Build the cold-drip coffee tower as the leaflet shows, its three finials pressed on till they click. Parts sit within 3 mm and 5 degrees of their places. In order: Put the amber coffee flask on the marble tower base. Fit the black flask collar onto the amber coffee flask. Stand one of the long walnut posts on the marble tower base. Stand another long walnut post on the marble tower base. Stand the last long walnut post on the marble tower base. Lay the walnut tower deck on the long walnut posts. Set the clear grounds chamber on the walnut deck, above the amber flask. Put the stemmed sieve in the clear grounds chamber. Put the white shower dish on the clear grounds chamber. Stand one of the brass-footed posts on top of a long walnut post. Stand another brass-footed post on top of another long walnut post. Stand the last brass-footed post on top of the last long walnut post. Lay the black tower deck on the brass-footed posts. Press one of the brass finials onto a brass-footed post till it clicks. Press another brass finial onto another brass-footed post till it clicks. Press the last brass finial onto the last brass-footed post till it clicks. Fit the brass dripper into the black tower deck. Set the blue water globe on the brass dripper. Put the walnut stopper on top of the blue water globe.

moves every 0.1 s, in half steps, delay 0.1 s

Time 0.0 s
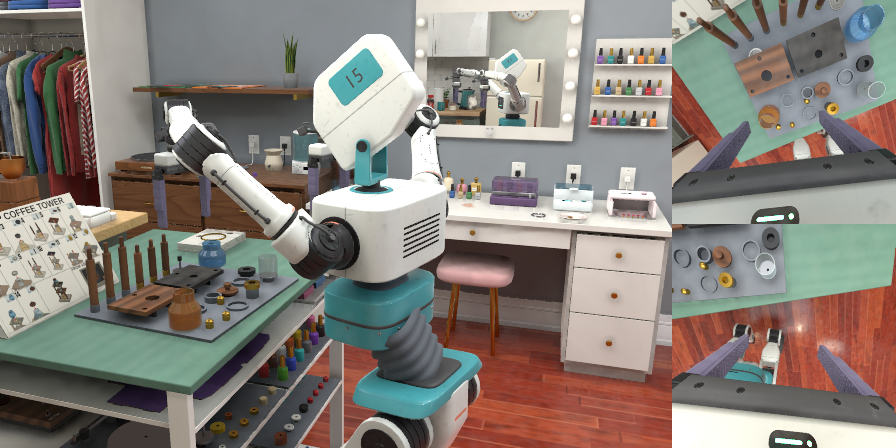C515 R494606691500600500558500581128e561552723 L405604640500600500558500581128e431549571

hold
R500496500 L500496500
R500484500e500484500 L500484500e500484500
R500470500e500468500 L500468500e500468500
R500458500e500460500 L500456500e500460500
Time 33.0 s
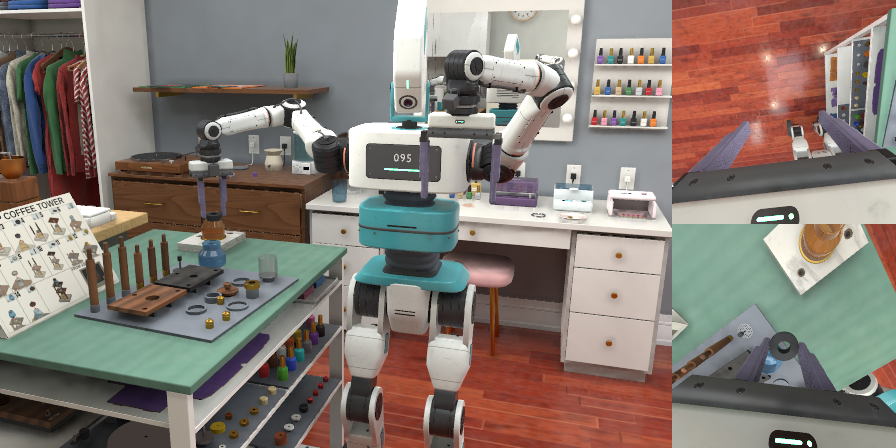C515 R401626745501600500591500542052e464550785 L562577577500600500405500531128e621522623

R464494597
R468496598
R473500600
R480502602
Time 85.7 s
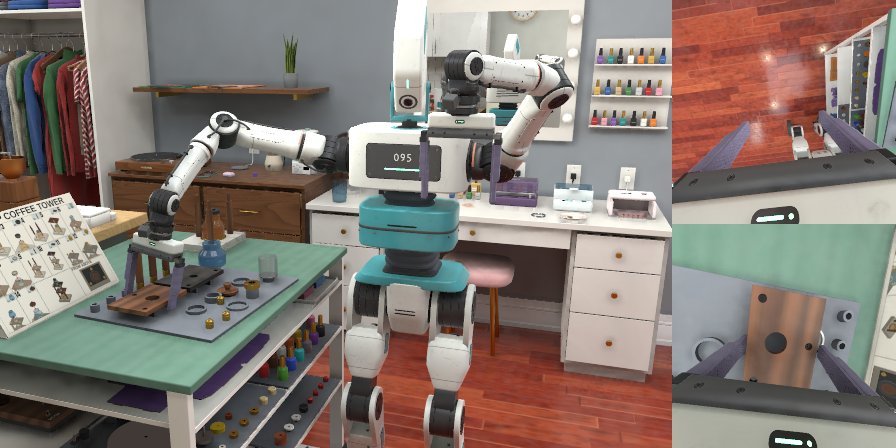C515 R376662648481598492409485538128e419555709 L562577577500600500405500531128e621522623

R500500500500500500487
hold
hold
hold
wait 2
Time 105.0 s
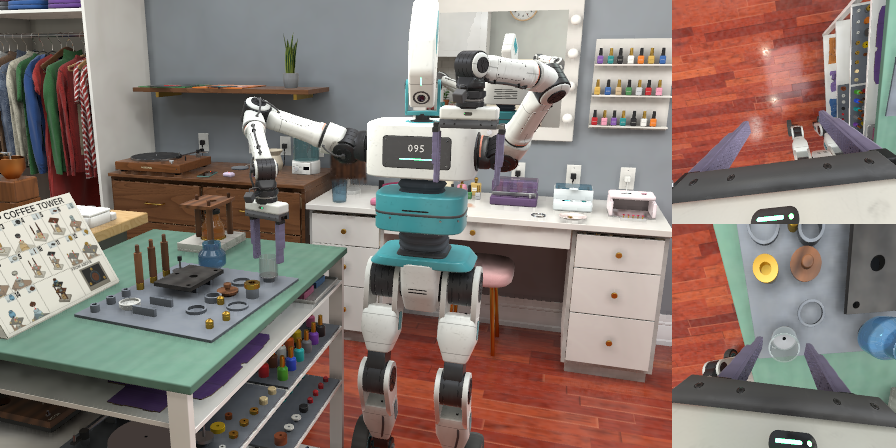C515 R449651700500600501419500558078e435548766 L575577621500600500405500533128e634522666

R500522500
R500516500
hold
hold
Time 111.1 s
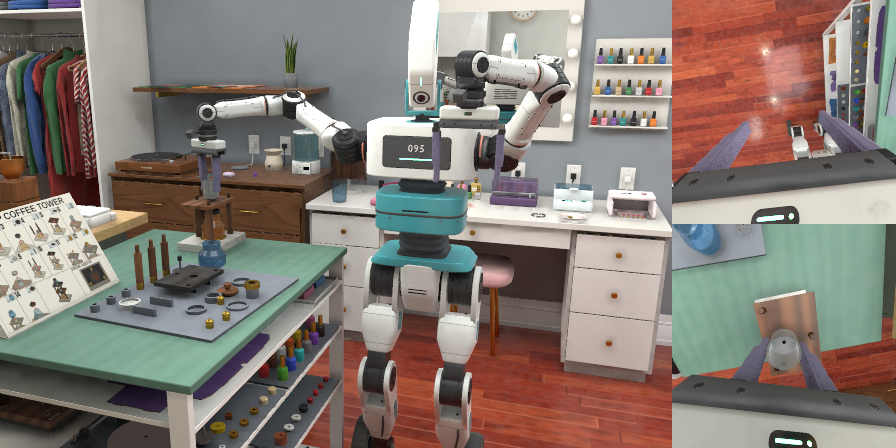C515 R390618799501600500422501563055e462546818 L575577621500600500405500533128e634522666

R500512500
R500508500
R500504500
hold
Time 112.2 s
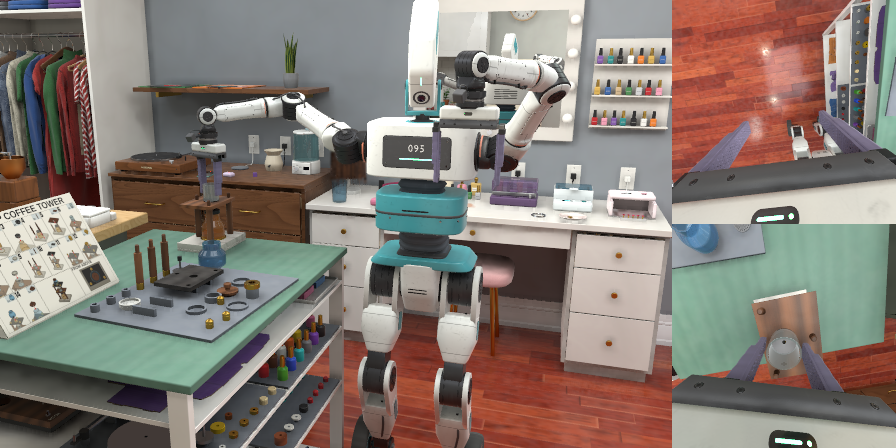C515 R390621799501600500422500563066e462547818 L575577621500600500405500533128e634522666

hold
hold
Re500486494
Re500468483
Re500458475
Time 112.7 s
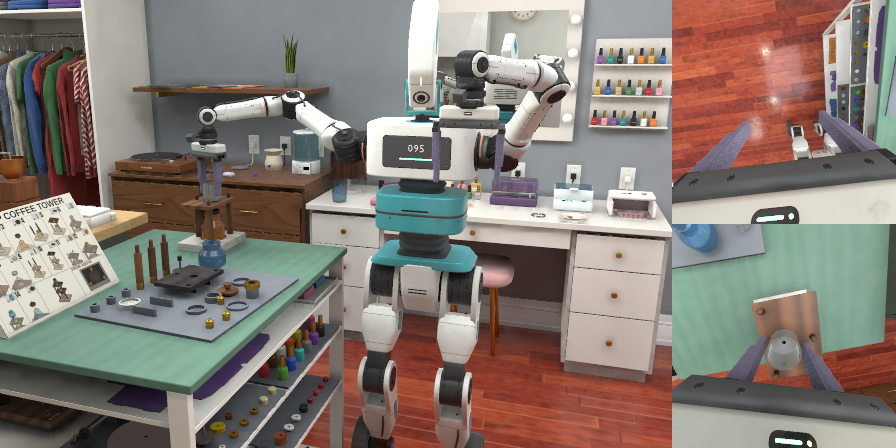C515 R390621799500600500422500563066e462546817 L575577621500600500405500533128e634522666

Re498456471
Re496458470
Re495462468
Re495464466
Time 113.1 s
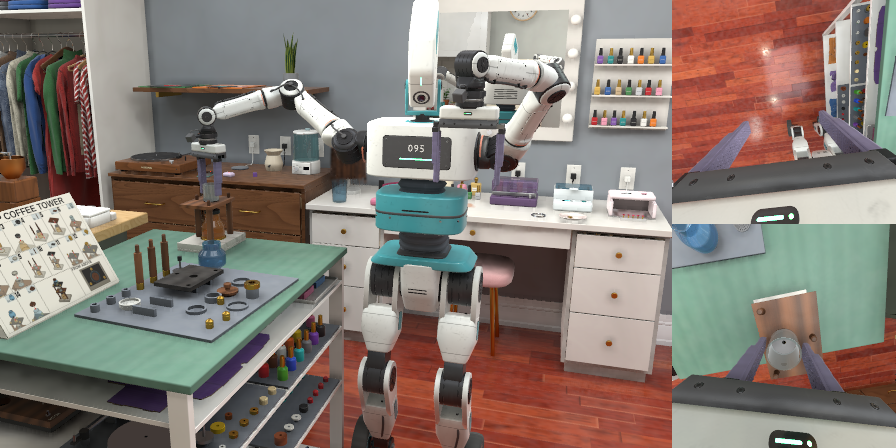C515 R390621799501600500422501563066e462536811 L575577621500600500405500533128e634522666

Re494468464
Re494470464
hold
hold
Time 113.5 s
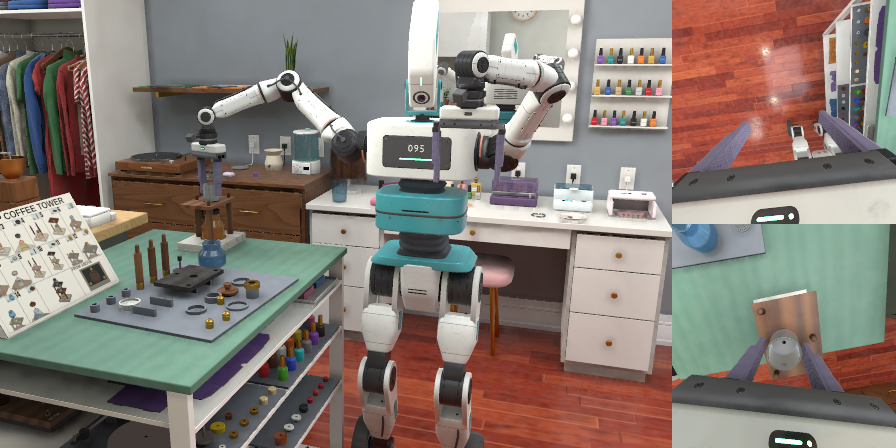C515 R390621799501600500422500563066e460529803 L575577621500600500405500533128e634522666

hold
R500484500
R499466498e510500511
R499444498e515506520
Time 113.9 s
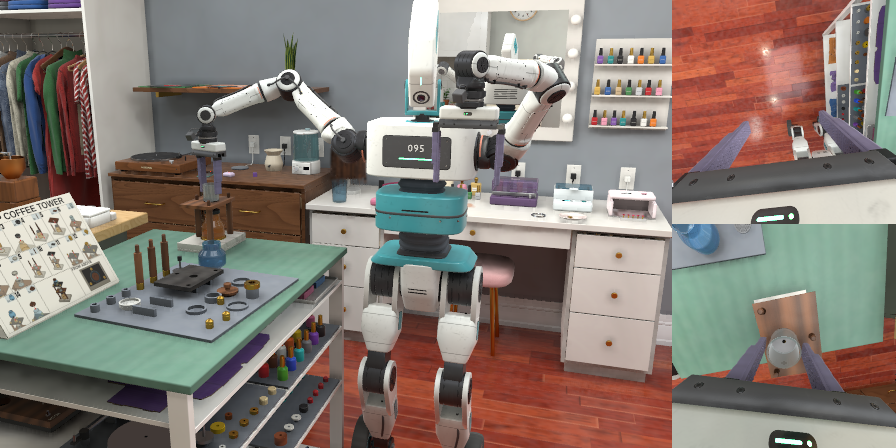C515 R390618799500600500422500563066e461528803 L575577621500600500405500533128e634522666

R499432498e514508521
R494440487e501508510
R484458467
R473486441
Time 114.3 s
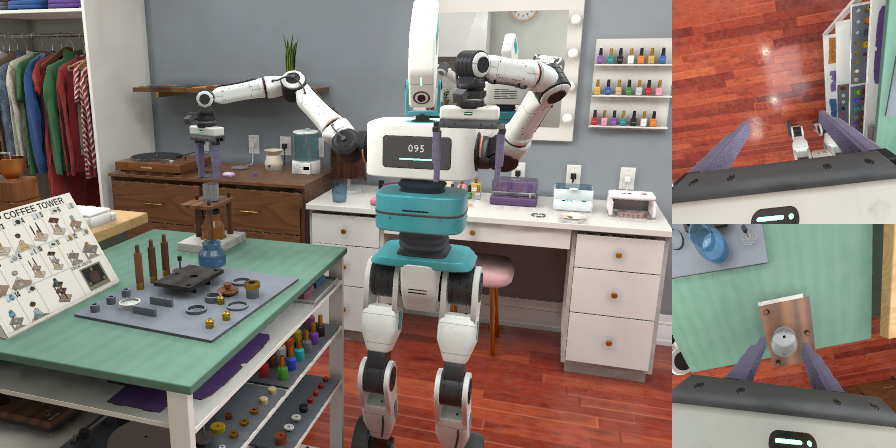C515 R389605797500600500422500563066e463529806 L575577621500600500405500533128e634522666

R466510421
R467528410
R470536409e459512455
R475542409
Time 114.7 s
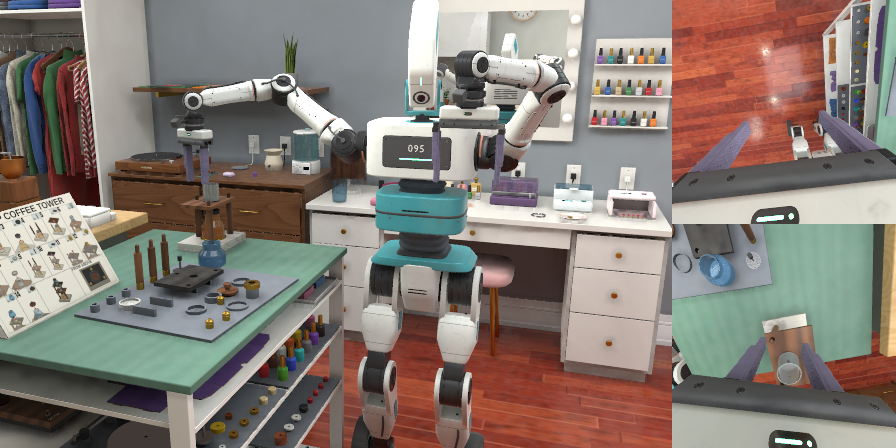C515 R382608779501600500422501563066e455532799 L575577621500600500405500533128e634522666

R477546409
R481550409
R486552410e467526459
R491552412e469526458
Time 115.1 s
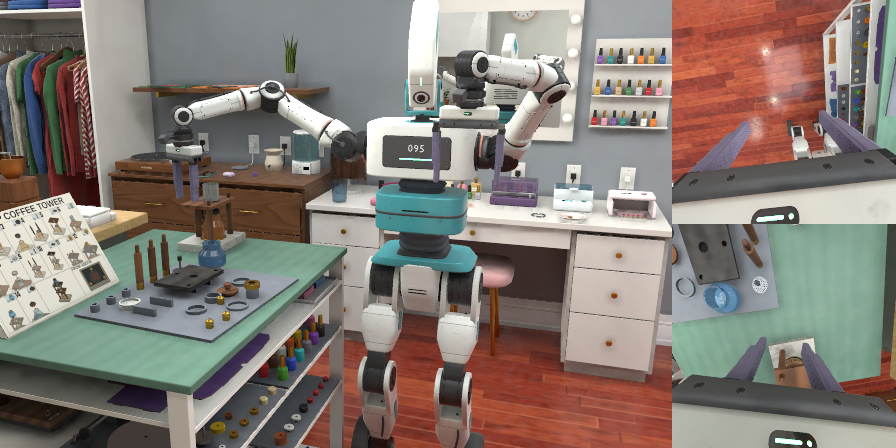C515 R378619759501600501422500563066e446537789 L575577621500600500405500533128e634522666

R493554413e471530459
R496558415e472534457
R498560416
R502562419
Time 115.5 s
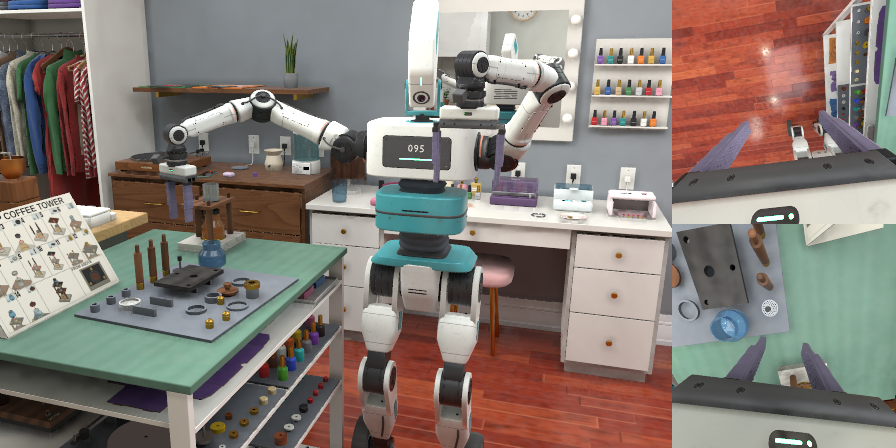C515 R377631740501600501422500563066e439544779 L575577621500600500405500533128e634522666

R503560429
R502556444
R501546461499500503500
R503534478
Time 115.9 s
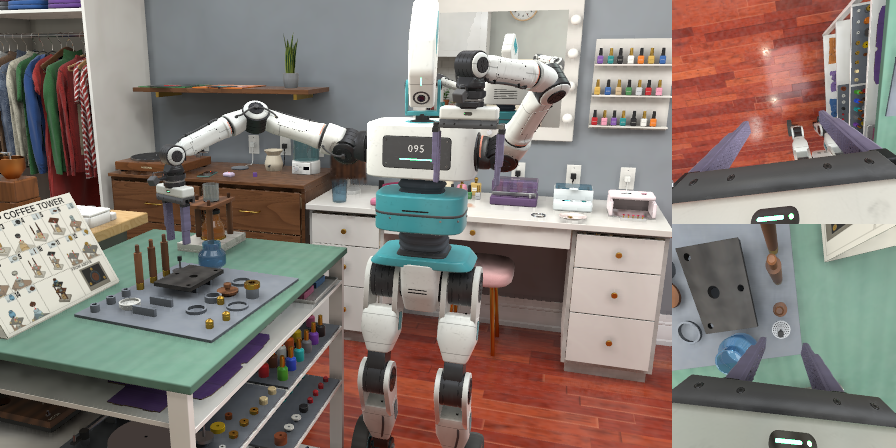C515 R378645726501600501422500563066e435552768 L575577621500600500405500533128e634522666

R501520491
R499510498
hold
hold
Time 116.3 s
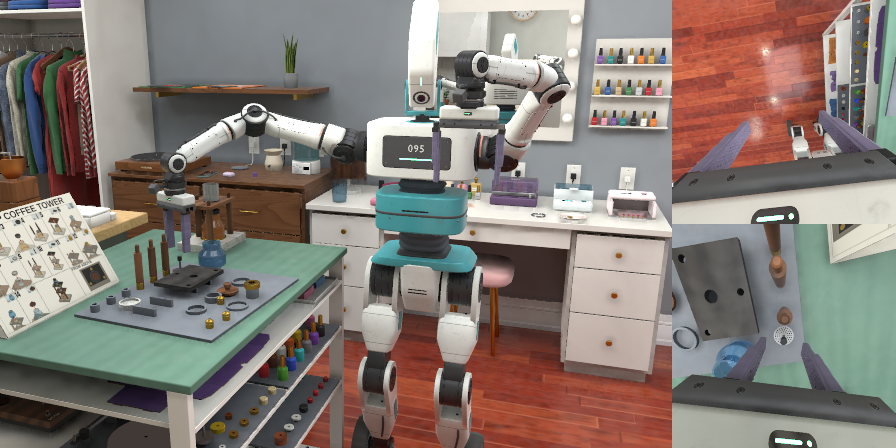C515 R378648724500600501422500563066e434554766 L575577621500600500405500533128e634522666

hold
hold
R502512499500500500466
R502526499e497506491
R500530500e497510491
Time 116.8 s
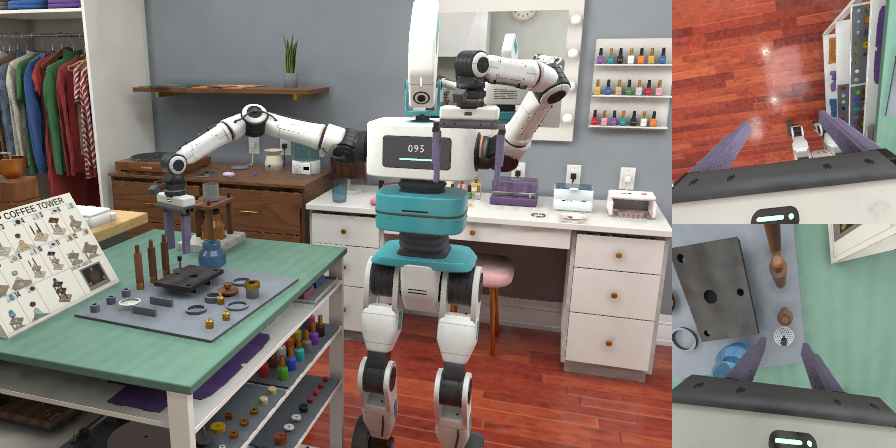C515 R378650724500600500422500563066e434554766 L575577621500600500405500533128e634522666

R499528498e495514491
R500524500e497510492
R499516498
hold
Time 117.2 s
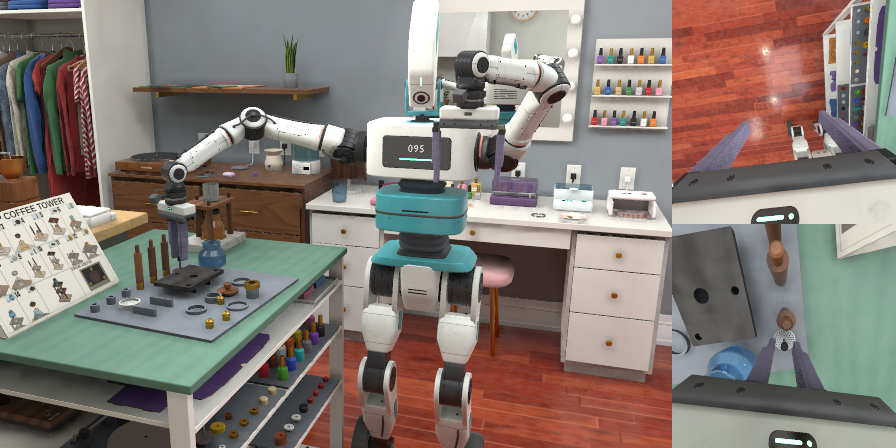C515 R378656724500600500422500563032e433556764 L575577621500600500405500533128e634522666

hold
R499500503
hold
R500500500
hold
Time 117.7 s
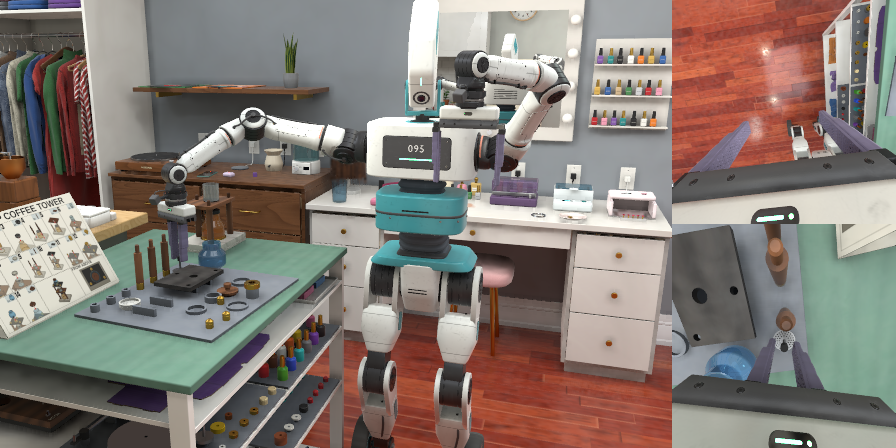C515 R378657724500600500422500563032e433557764 L575577621500600500405500533128e634522666

R500500500500500500477
hold
hold
hold
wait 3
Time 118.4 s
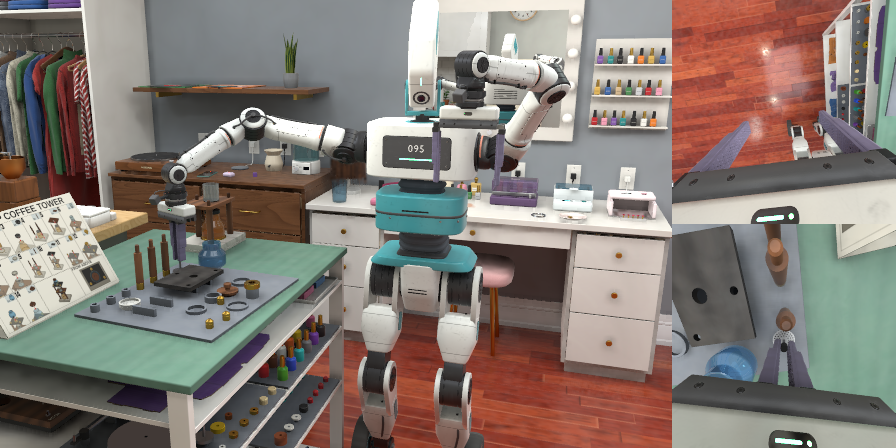C515 R378657724500600500422500563013e433557764 L575577621500600500405500533128e634522666

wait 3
R500480500
R501458502
R503432514
R505414528e516458539
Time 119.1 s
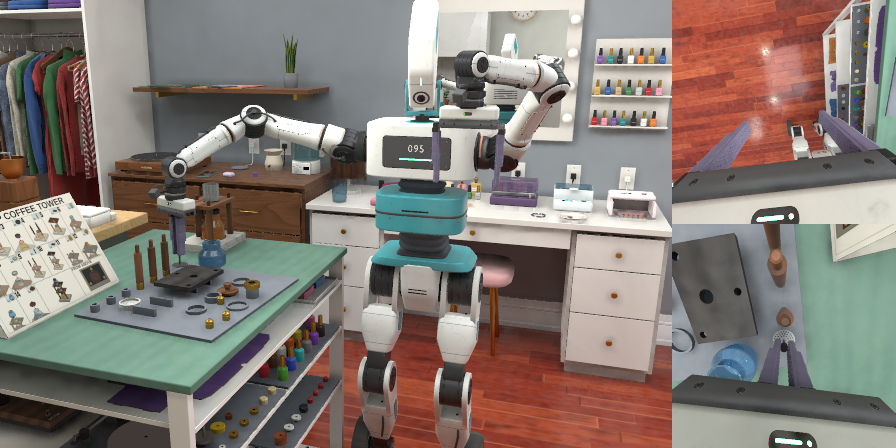C515 R378650724500600500422500563013e433555765 L575577621500600500405500533128e634522666

R509408544e520452546
R510410558e526452550
R513416568e532452550
R515420575e536452549
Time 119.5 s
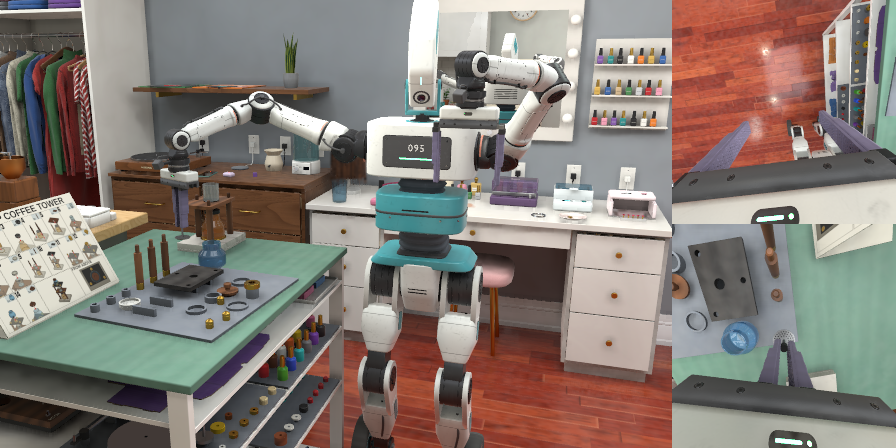C515 R380630735499600499422500563013e438545776 L575577621500600500405500533128e634522666

R516424581e537456546
R514428584e538460544
R513432586e540466541
R516434588e539470539
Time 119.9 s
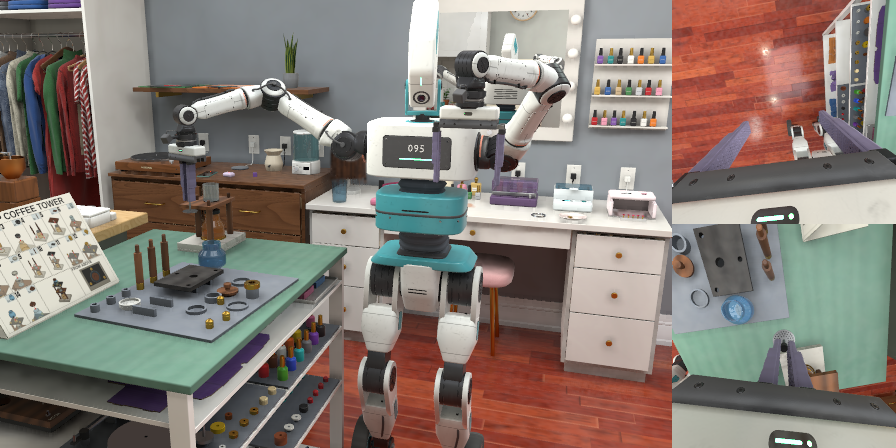C515 R382614752500600499422500563013e447535788 L575577621500600500405500533128e634522666

R516440590e539474539
R515444592e538480536
R514448595e537486534
R516454596e535490532
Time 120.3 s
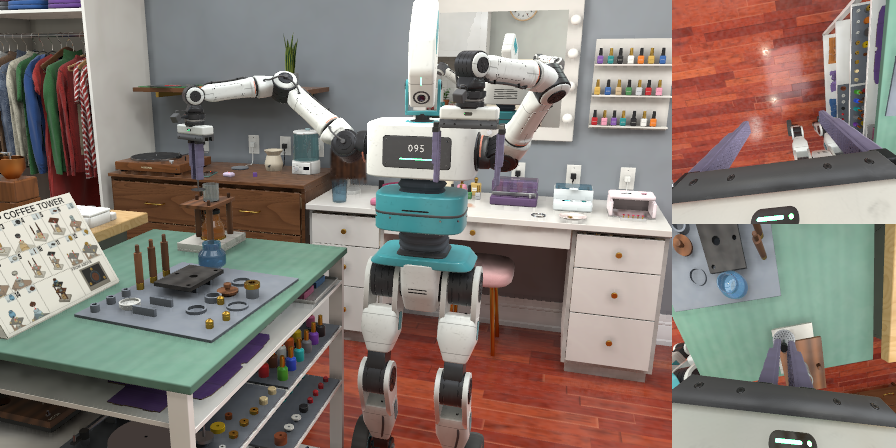C515 R386601773500600499422500563013e456529797 L575577621500600500405500533128e634522666

R517464598e530494532
R516478594e526500531
R512500576e518506528
R508520554502498499500e512510521
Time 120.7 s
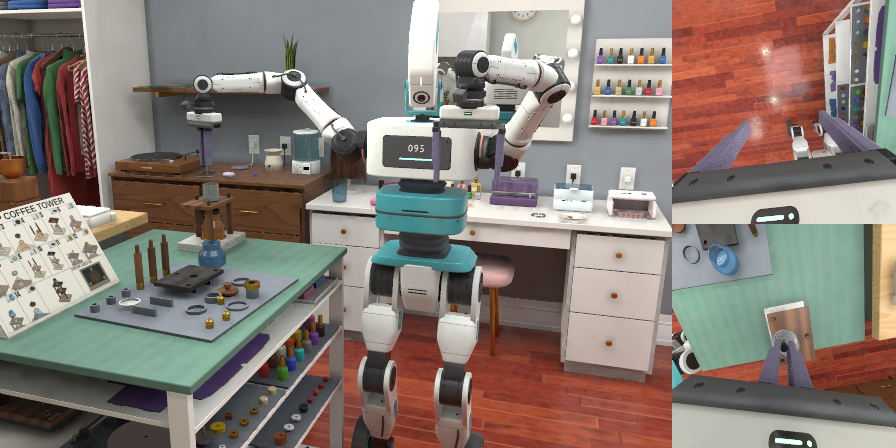C515 R389594794500600499422500563013e463528805 L575577621500600500405500533128e634522666

R504526528e506508513
R501522510500500500500
hold
hold
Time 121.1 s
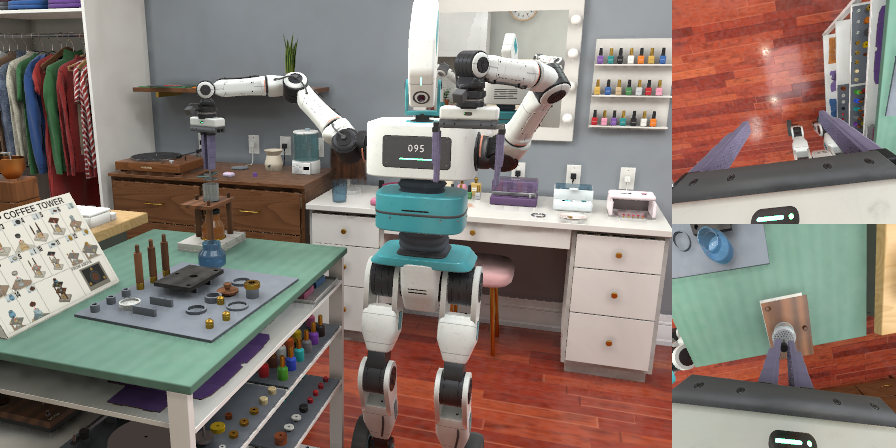C515 R390599799500600500422500562013e464530809 L575577621500600500405500533128e634522666

R499500498
hold
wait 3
R500508500
R500516500
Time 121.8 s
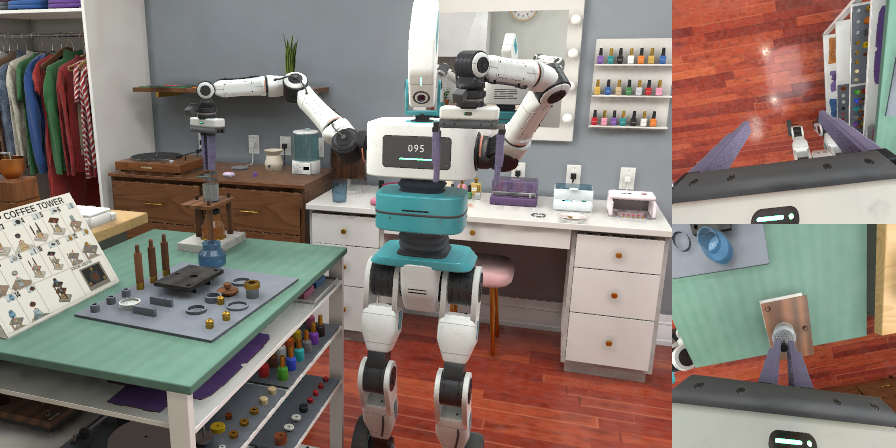C515 R390599799500600500422500562013e464531809 L575577621500600500405500533128e634522666

R500516500
R500512500
R500512500
R500514500
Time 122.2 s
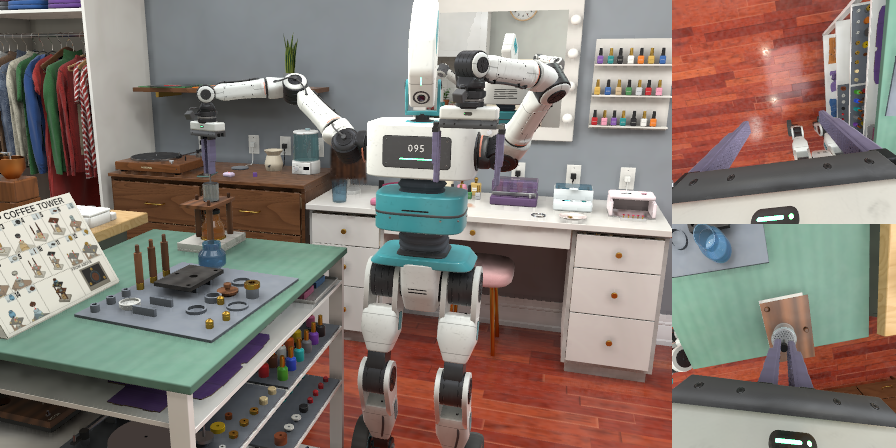C515 R390603799500600500422500562013e464532810 L575577621500600500405500533128e634522666

R500522500
R500530500
R500534500
R500534500
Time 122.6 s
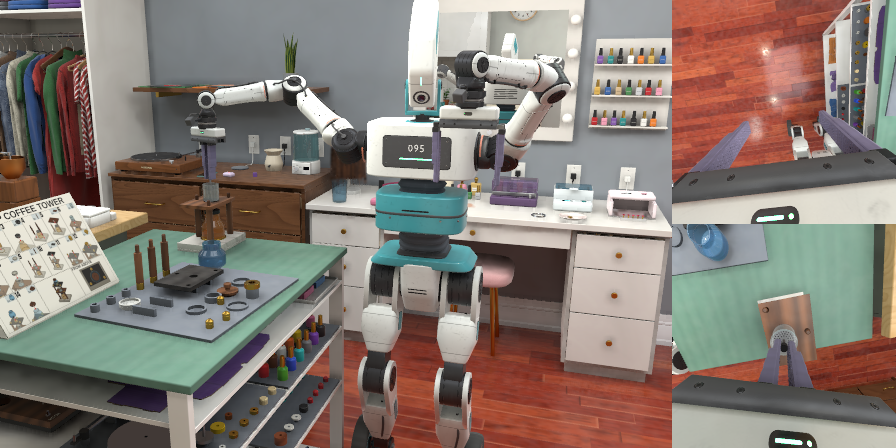C515 R390608799500600500422500563013e464533811 L575577621500600500405500533128e634522666

R500534500
R500532500
R500522500
R500512500e499498496
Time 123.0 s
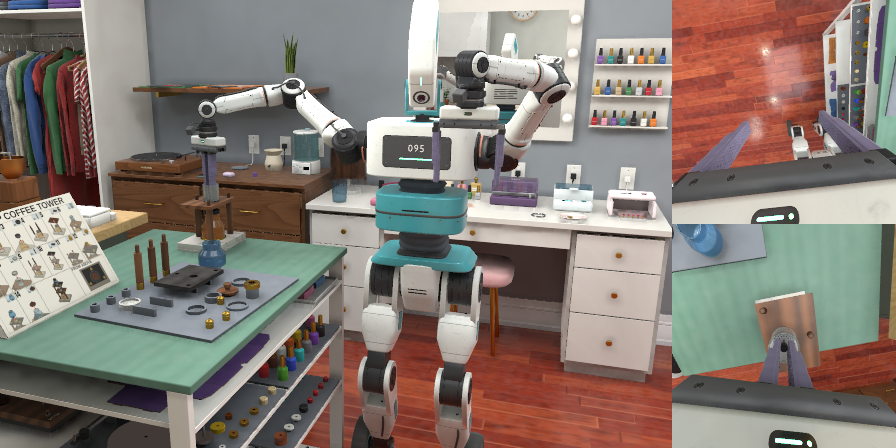C515 R390616799500600500422500562013e463536812 L575577621500600500405500533128e634522666

R500506500
hold
hold
R500500500
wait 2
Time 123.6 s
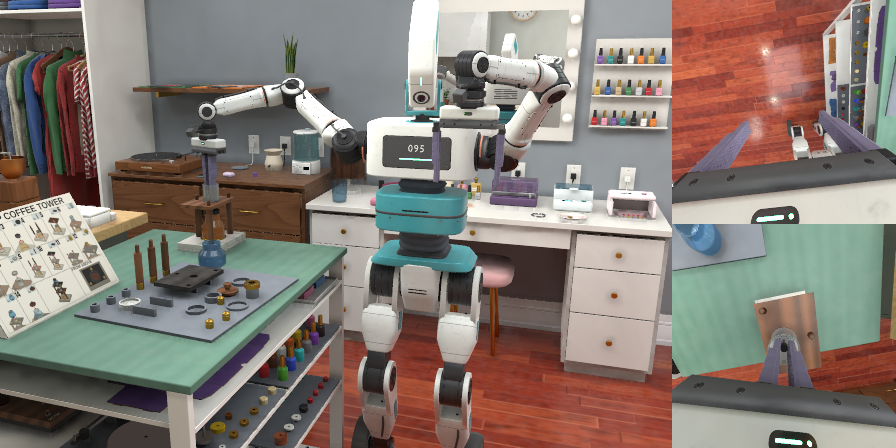C515 R390617799500600500422500562013e463535811 L575577621500600500405500533128e634522666

R500500500500500500510
R500500500500500500506
hold
hold
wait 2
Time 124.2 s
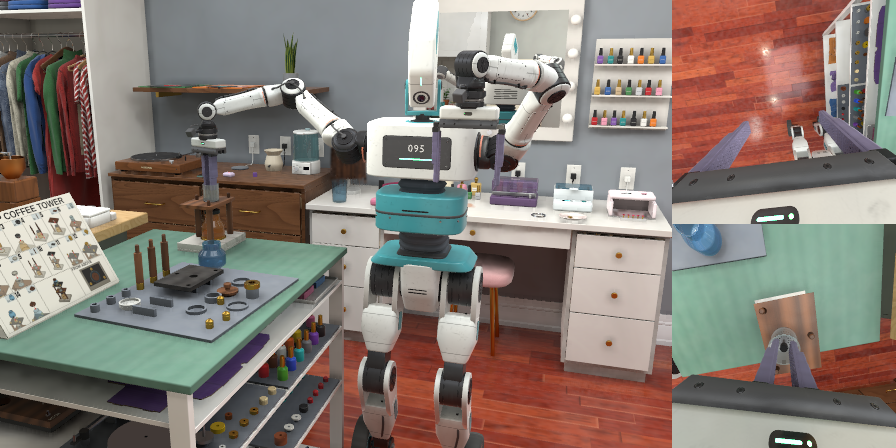C515 R390617799500600500422500562019e463536811 L575577621500600500405500533128e634522666

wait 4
R500484500
R500468500
R499456496
R496452489500502500500
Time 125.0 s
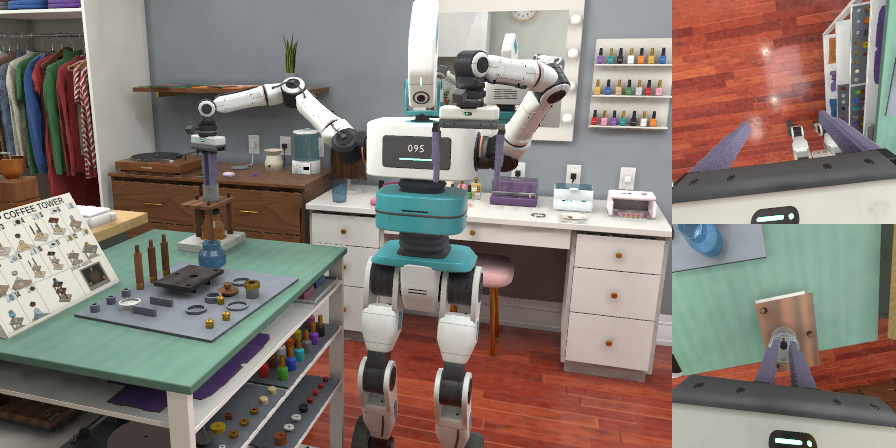C515 R390613799500600500422500562019e463535811 L575577621500600500405500533128e634522666

R487462462500508500500
R479478433500514500500
R474492414500520500500e467488452
R473500404500522500500
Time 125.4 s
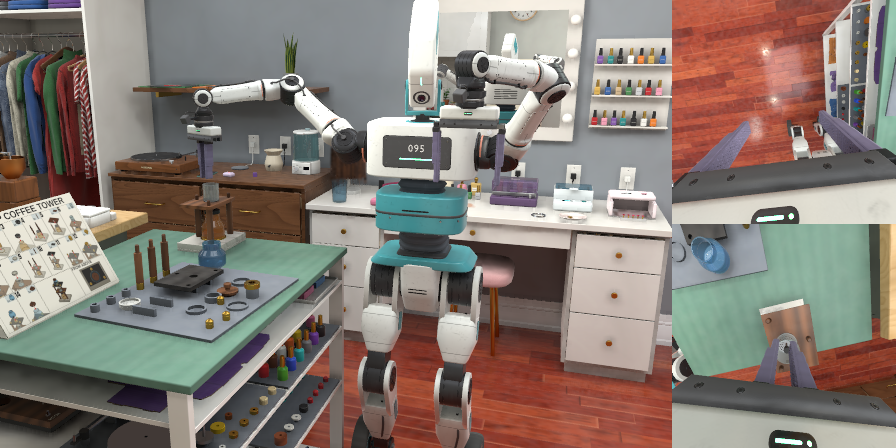C515 R387605791500600500426500567019e461532807 L575577621500600500405500533128e634522666

R479508402500520500500
R485516408500518500500
R488522424498516501500
R492524441498512501500e482502472
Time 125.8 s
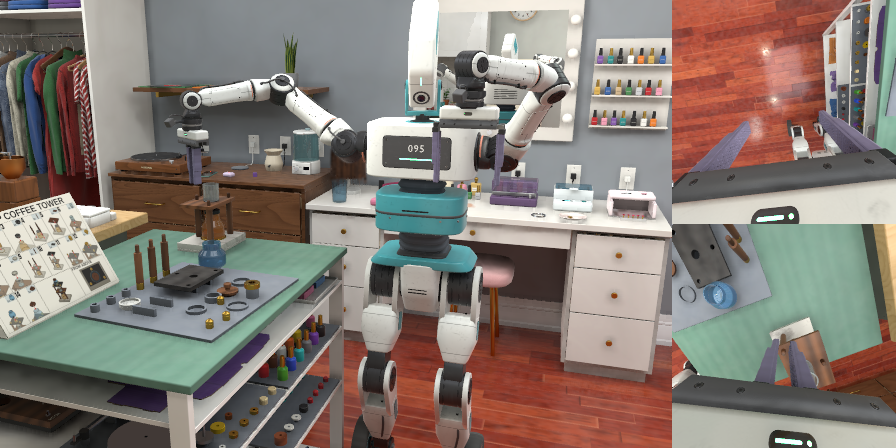C515 R383607770500600501437499578019e453532795 L575577621500600500405500533128e634522666

R496522463498508501500
R500518483
R500510494
hold
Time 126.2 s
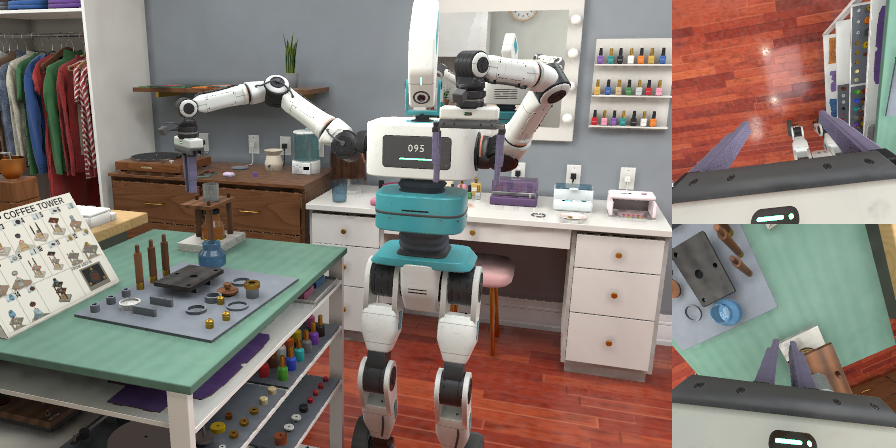C515 R382612761500600500443500582019e450533791 L575577621500600500405500533128e634522666

hold
hold
B506500500
B517500500
B529500500
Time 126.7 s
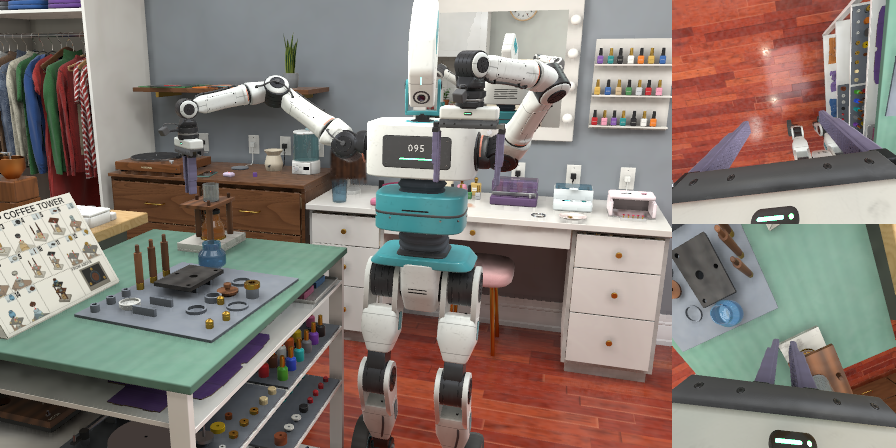C515 R382612760500600500443500582019e449533790 L575577620500600500405500533128e634522665

B539500500
B548500501
B555500501
B560500500
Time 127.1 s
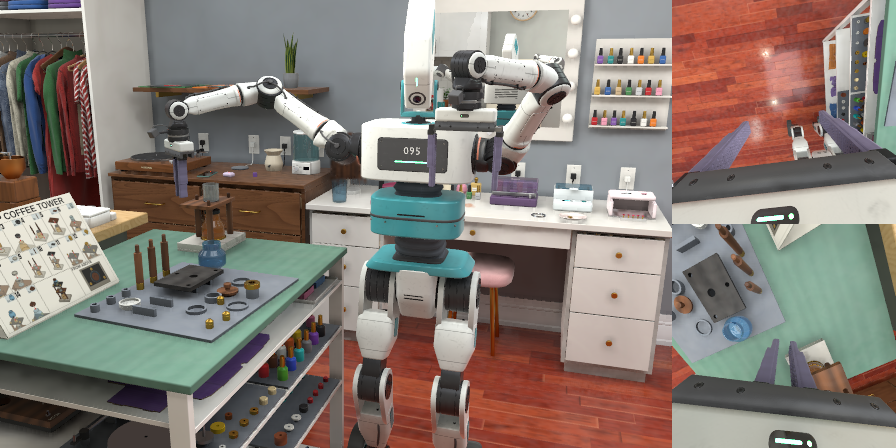C515 R376612744500600500442500582019e444533775 L570577605500600500405500532128e629522650

R499502498 B563500500
B563500501
B561500501
B557500500
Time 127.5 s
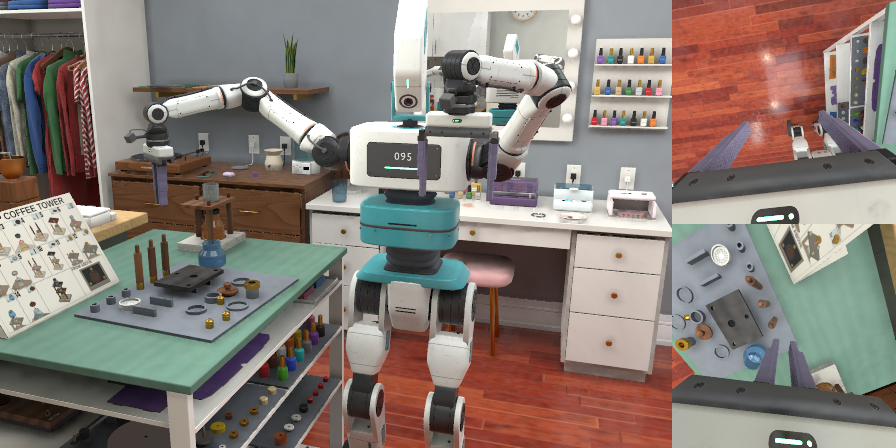C515 R367612717500600500442500582019e435533748 L561577578500600500405500532128e620522624

B552500500
B544500500
B534500500
B524500500
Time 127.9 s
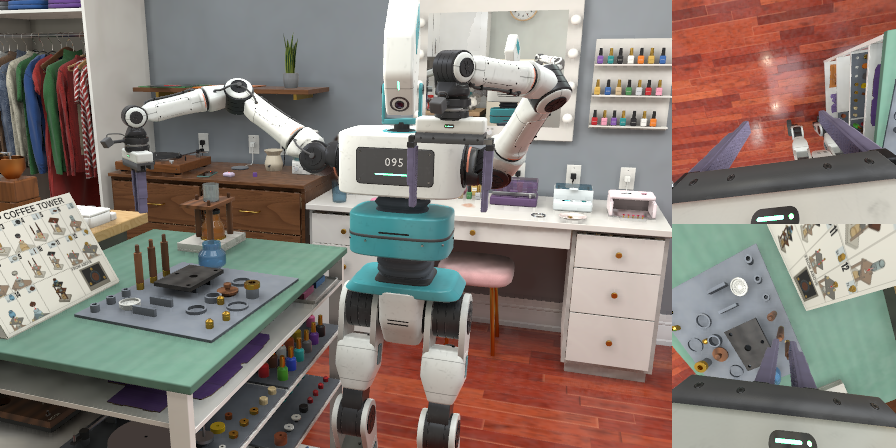C515 R359612695500600500442500582019e427533726 L553577555500600500405500532128e612522601

B512500501
hold
hold
hold
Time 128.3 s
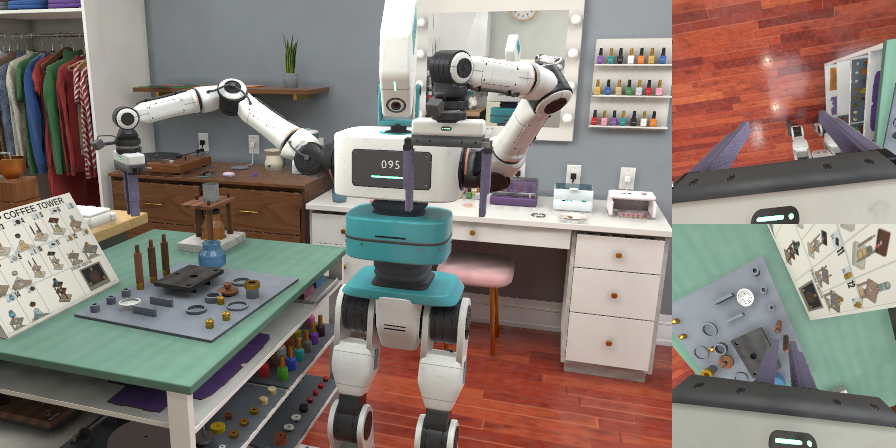C515 R357612688500600500442500582019e425533719 L551577549500600500405500532128e610522595

hold
hold
hold
hold
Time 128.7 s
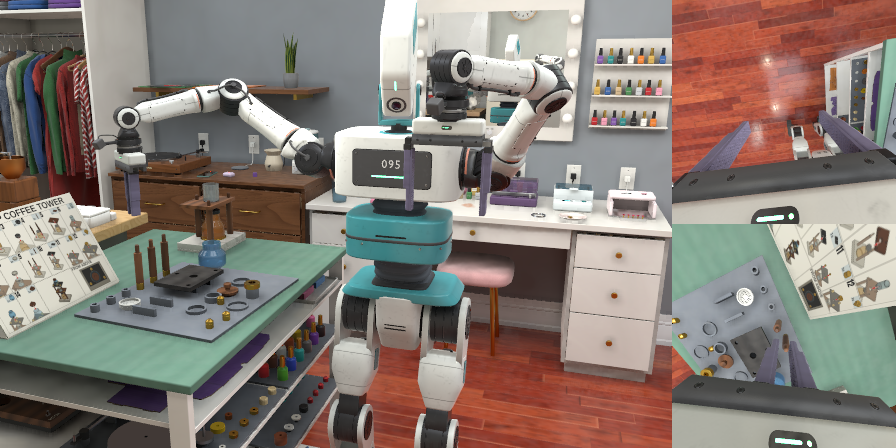C515 R357612689500600500442500582019e425533720 L551577550500600500405500532128e610522596

R501492496500502500540
R500484487500506500540
R499494473500514500540
R499514460500522500540
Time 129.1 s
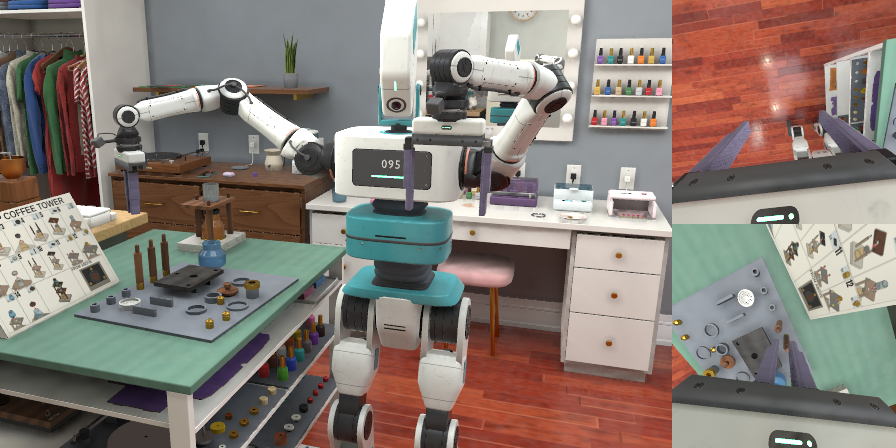C515 R357610687500600500444500583019e425532719 L551577550500600500405500532128e610522595

R499532448500528500540
R502542440500532500500
R504550437498534501500e481508462
R506554437498534501500e482508460
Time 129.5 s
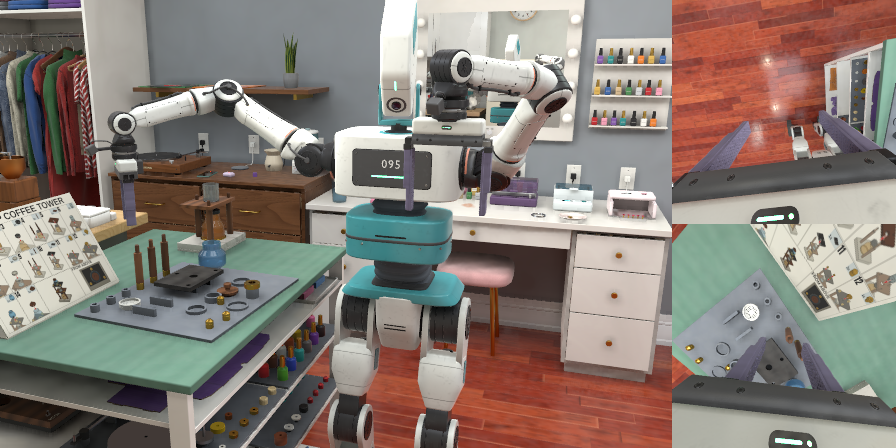C515 R357615678500600500459500591067e422534713 L551577550500600500405500532128e610522595

R506560437498532501500e480516460
R507566436498532501500e477522459
R510572437498532501500e477524457
R511576441498532501500e479528457
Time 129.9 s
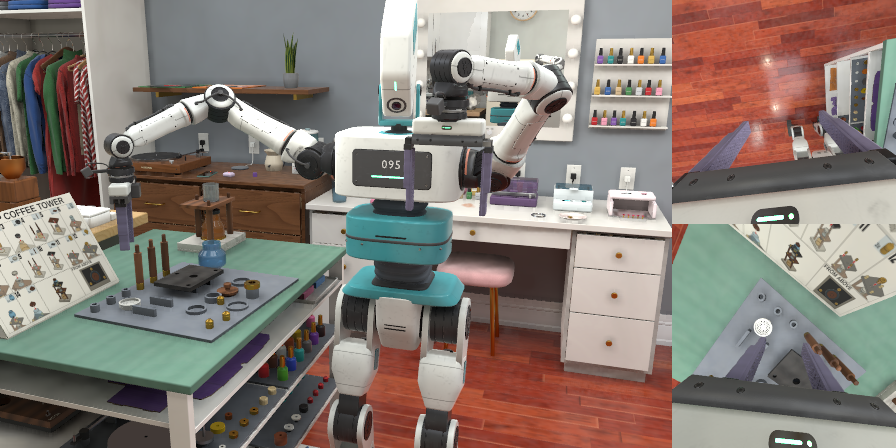C515 R359628664500600500484500599067e417537703 L552577550500600500405500532128e610522595

R510578450498528501500e480532460
R509576459498522501500e481534464
R505564473498514501500e486528473
R503552484498508501500
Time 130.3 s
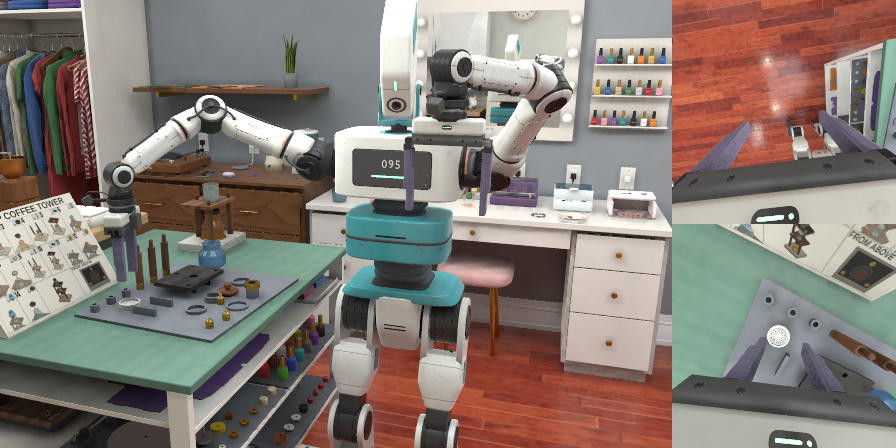C515 R362647651500600501509499600067e413544693 L551577550500600500405500532128e610522595

R499536492
R499522498
hold
R500502500
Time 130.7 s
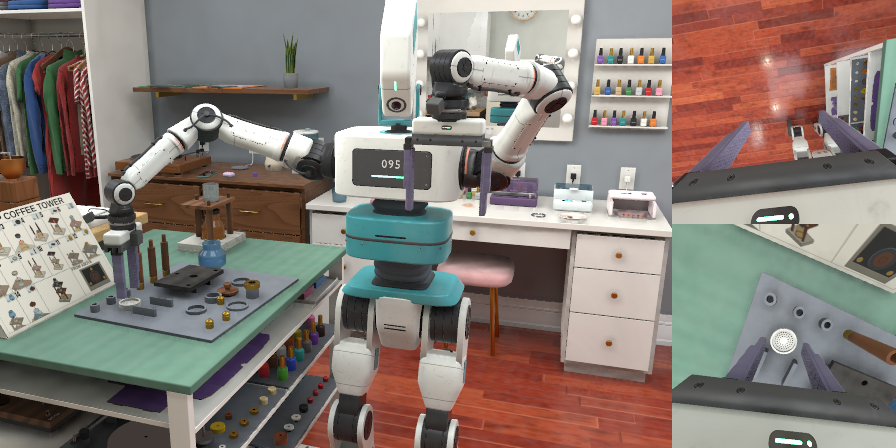C515 R362655649500600500513500599067e411548690 L551577550500600500405500532128e610522595

hold
hold
hold
R500512500
R502524499
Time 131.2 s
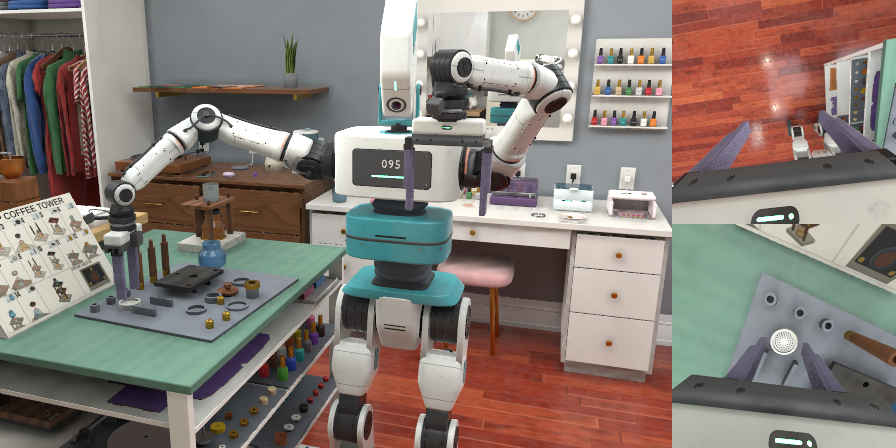C515 R362656649500600500512500599067e411548690 L551577550500600500405500532128e610522595

R502530499
R499530498
R500524500
R500516500
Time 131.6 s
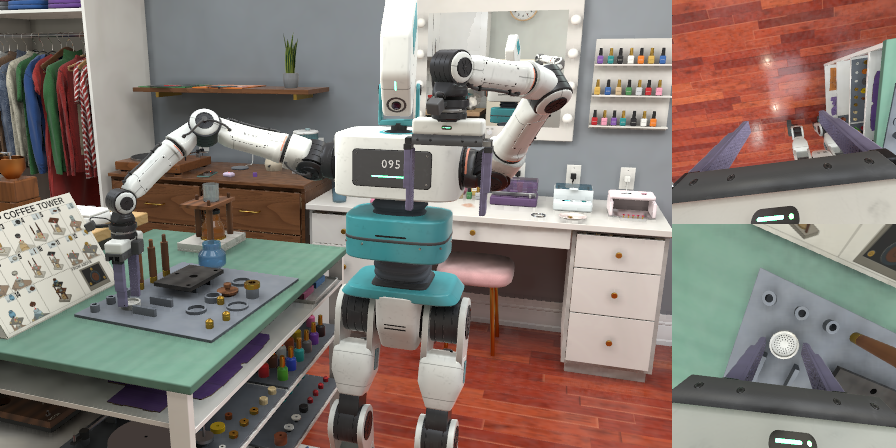C515 R362662649500600500512500599067e410552689 L552577550500600500405500532128e610522595

hold
hold
R500500500
hold
R500500500500500500482
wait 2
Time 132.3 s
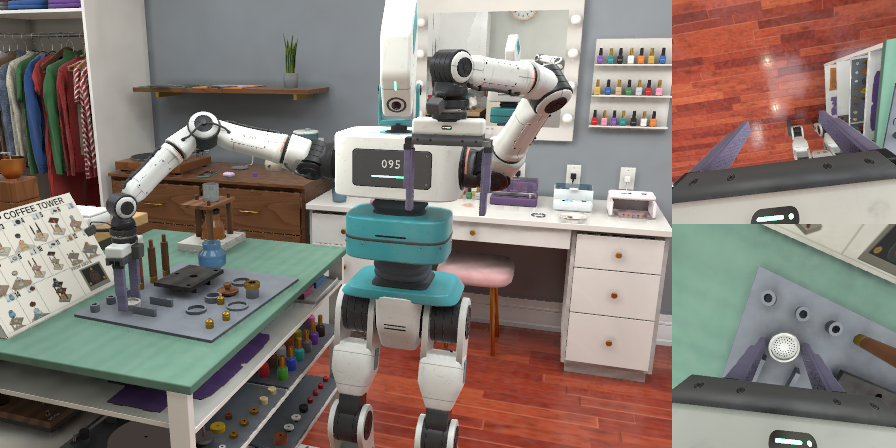C515 R362664649500600500512500599067e409553689 L551577550500600500405500532128e610522595

hold
hold
hold
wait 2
R500484500
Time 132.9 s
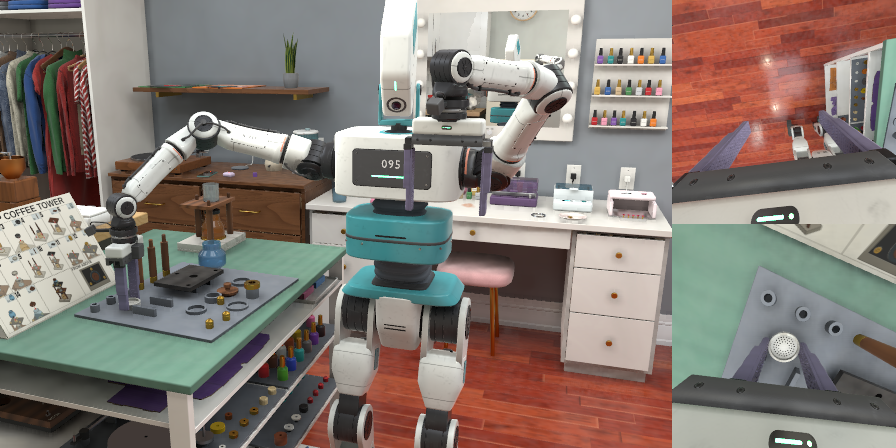C515 R362664649500600500512500599055e409553689 L551577550500600500405500532128e610522595

R500462500
R500434500e513460508
R499412504
R494402515
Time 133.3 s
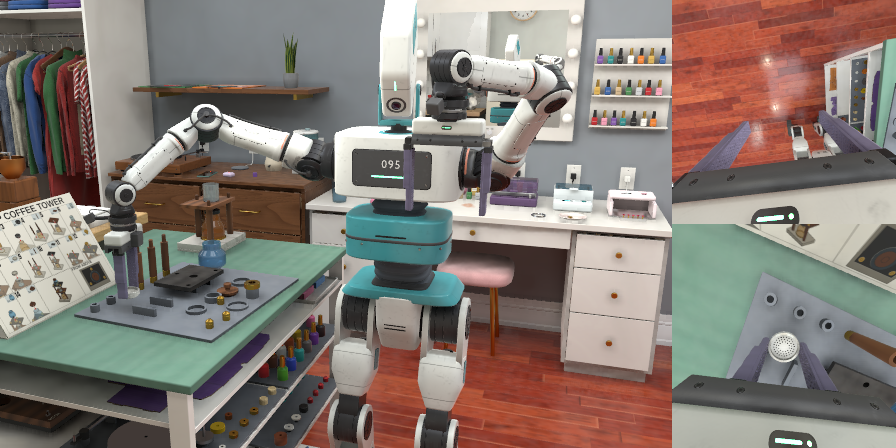C515 R362653649499600499512501599055e411548691 L551577550500600500405500532128e610522595

R488404534
R481412555e519464536
R476422570e519470536
R473434581e516480539
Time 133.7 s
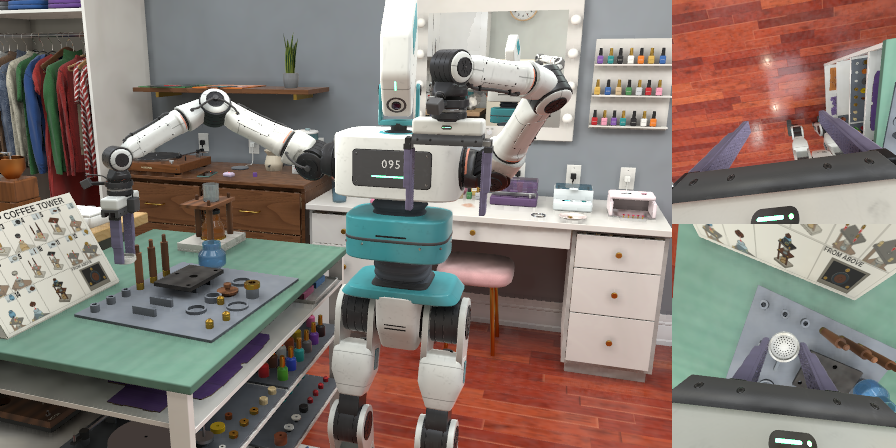C515 R359635656500600499512501599055e415539698 L551577550500600500405500532128e610522595

R474444589e516486541
R478450595e516490539
R481456598e516492539
R484460601e515494537
